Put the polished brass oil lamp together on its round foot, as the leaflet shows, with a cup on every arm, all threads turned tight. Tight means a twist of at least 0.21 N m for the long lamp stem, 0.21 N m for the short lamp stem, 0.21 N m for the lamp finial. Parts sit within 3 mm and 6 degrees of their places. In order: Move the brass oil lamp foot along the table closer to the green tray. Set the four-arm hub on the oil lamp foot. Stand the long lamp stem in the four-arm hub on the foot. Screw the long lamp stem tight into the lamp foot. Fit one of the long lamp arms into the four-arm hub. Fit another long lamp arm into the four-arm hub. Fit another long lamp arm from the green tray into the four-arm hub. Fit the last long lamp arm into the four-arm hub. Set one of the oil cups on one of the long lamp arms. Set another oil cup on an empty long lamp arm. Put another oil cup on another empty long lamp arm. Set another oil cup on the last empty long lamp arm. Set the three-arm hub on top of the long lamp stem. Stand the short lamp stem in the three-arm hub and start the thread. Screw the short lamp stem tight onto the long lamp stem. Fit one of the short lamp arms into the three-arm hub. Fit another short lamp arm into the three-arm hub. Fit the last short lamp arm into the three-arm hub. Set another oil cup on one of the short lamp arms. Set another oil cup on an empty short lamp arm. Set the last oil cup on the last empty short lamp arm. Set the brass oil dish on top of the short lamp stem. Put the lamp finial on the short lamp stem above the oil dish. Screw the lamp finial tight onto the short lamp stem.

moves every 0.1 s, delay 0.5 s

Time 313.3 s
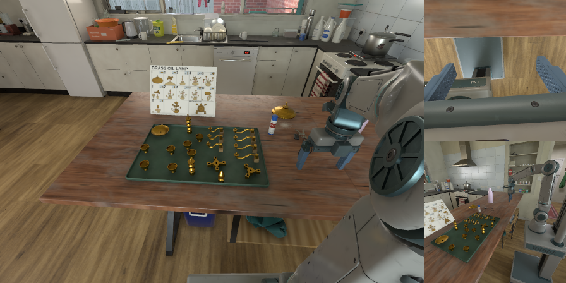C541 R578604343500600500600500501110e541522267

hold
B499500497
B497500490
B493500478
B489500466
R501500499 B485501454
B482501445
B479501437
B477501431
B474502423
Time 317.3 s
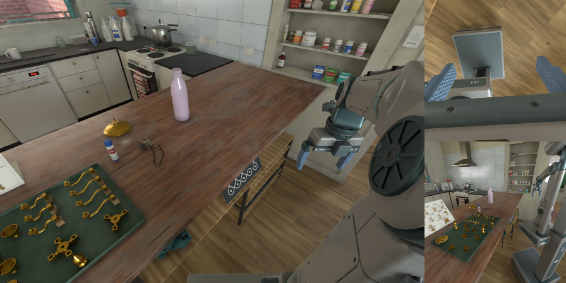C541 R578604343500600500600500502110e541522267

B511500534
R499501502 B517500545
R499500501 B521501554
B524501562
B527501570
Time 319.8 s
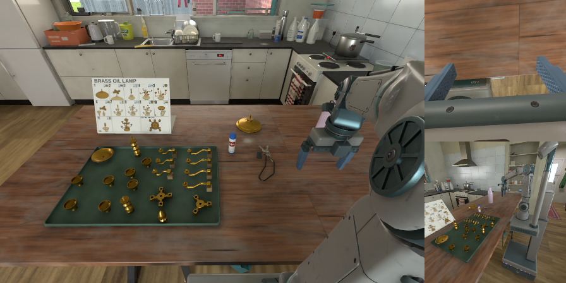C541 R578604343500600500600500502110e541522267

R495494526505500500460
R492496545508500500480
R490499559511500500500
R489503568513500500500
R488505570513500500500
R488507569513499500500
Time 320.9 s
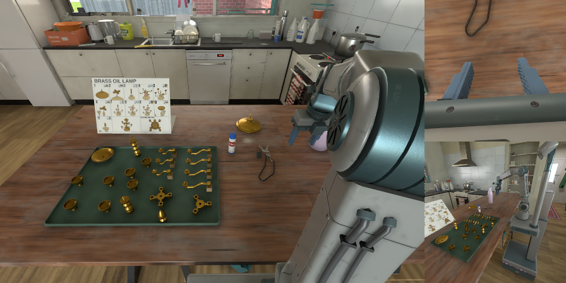C541 R572603376500598520600500502060e539525288

R489515567513500501500
R490516567513500500500
R489518566513499500500
R489521566513499500500
R490524564513500500500
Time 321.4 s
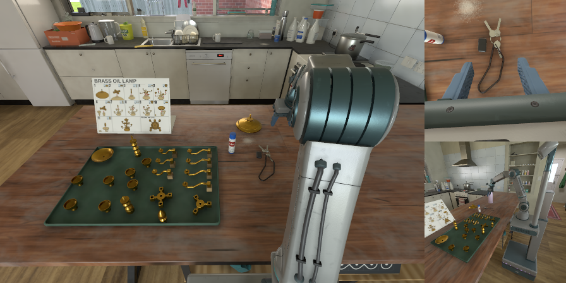C541 R567608407499592539600500502060e539531304

R490528562513500500500e501539540
R490534557512500500500
R491539550511500500500
R495539534508500500500
R498533519
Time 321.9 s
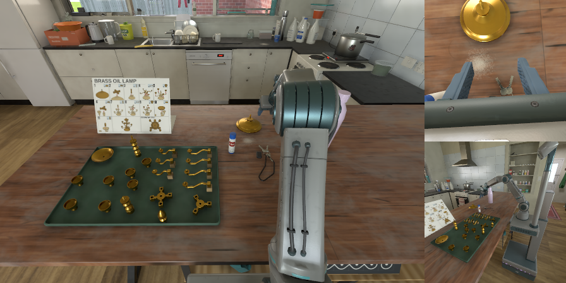C541 R561617440498582557600500503060e540544325

R500518507502500500500
R500507502
hold
hold
hold
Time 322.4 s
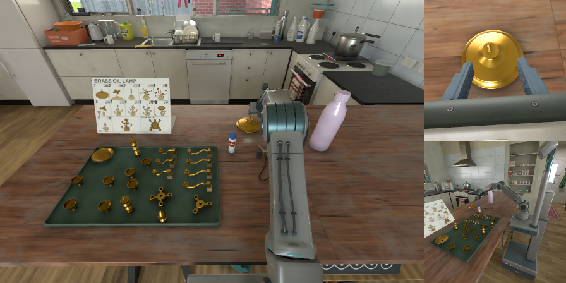C541 R556634466498571570600500503060e541564343

R496505506
R493510512
R491516516
R494515517
R497515516501500500500
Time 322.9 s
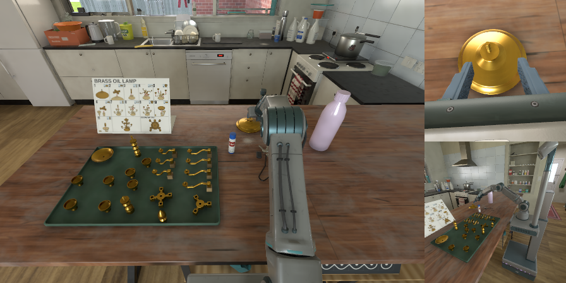C541 R556639468498570572600500503060e542567345

R498515517
R500516516
R500514514
R500509509
hold
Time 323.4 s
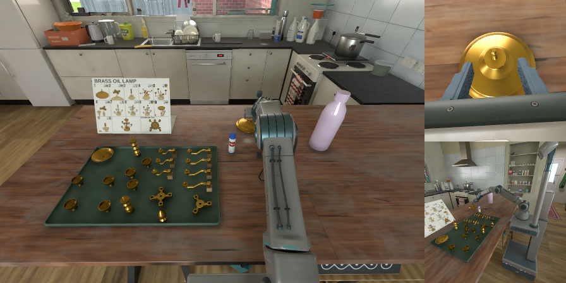C541 R553644474498570571600500503060e541575349

hold
R500499500
hold
R500500500500500500460
R500500500500500500460
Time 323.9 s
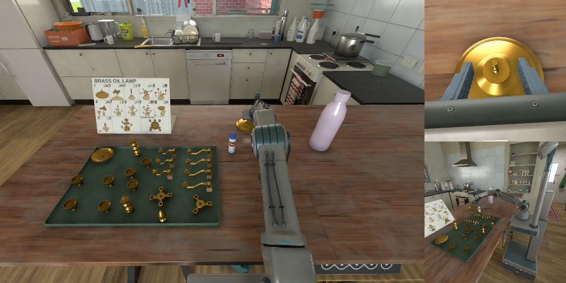C541 R553651481498570572600500503060e541588354

R500500500500500500460
R499499500500500500490
R499499500500500500490
R499499500500500500490
hold
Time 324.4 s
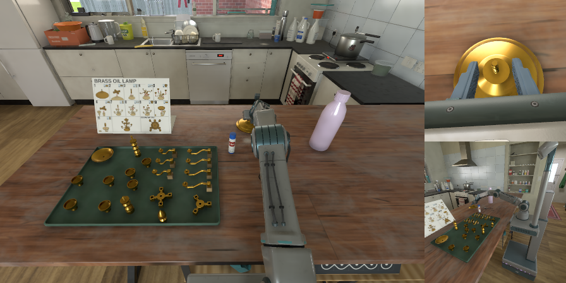C541 R553651481498569572600500503035e541588354

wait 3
R500491500
R500481499
R500466496
R500449490502499500500
R501436479504497500500
R501433464504495500500
R501444455502494500500
R500451451502494500500
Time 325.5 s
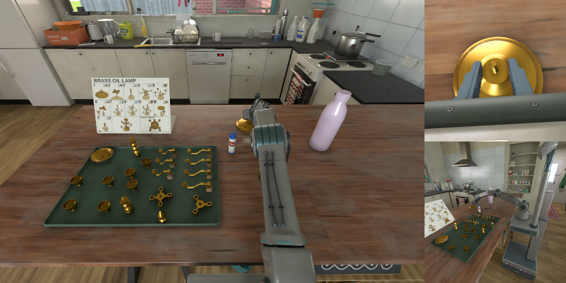C541 R553651479498571570600500503035e540587353

R500460449502494501500
R500464448502493501500
R500465446503493500500
R500467445503493500500e513462454
R499471444502492500500e512467454
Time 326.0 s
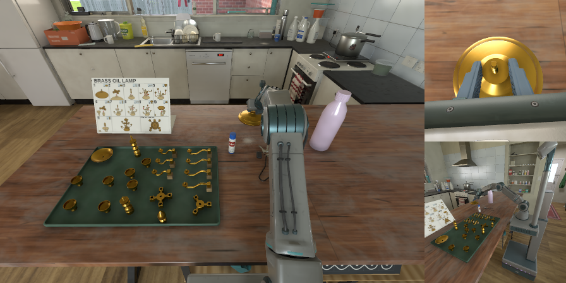C541 R553627464492571570599500511035e543560339

R499473444502492500500e511471454
R500474444502492500500e509473453
R500475443502493501500e504475453
R499478442502492501500e500478454
R499480442503492500500e495481454
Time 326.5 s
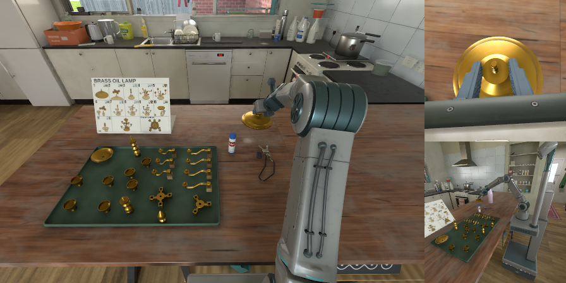C541 R553615438483571568597501523035e550539317

R499483442502492500500e490484456
R500484442502493500500
R499487446502493501500
R499490452502493501500
R499495464502495501500
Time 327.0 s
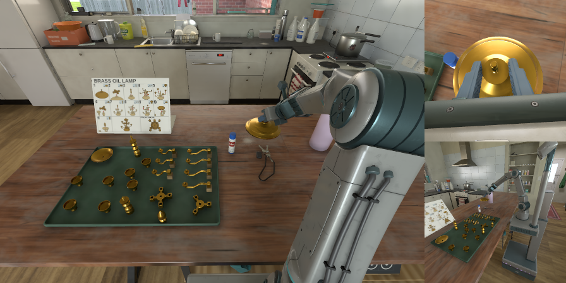C541 R553609413474571566594501535035e552530299

R500499475502497501500
R500498487
R500495493501499501500
hold
hold
